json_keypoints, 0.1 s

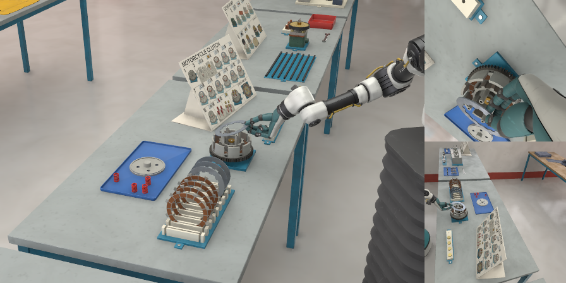R 426 -557 143, 92 -37 -15, -19 -6 -98, 0, tips 16 40 124, 23 54 126, 7 51 125, -10 43 56, -22 42 51. Base. Camera 890 1239 1054, -16 -87 -47, -98 18 1
{"arm": {"points": [315.7, -512.6, 161.1, 427.7, -555.9, 152.4, 423.9, -557.2, 132.8], "thumb": [16.3, 40.4, 124.4], "index": [23.1, 53.7, 125.5], "middle": [6.8, 50.9, 125.3], "ring": [-10.0, 43.1, 55.7], "little": [-21.9, 42.1, 50.8]}, "base": [0.0, 0.0, 0.000]}

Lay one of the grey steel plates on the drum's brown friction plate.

{"arm": {"points": [316.9, -515.8, 147.2, 429.0, -557.6, 133.9, 424.4, -559.0, 114.5], "thumb": [16.3, 61.4, 115.5], "index": [22.1, 46.1, 122.6], "middle": [5.1, 39.7, 119.0], "ring": [-10.1, 43.3, 55.6], "little": [-21.2, 41.3, 51.5]}, "base": [0.0, 0.2, 0.000]}
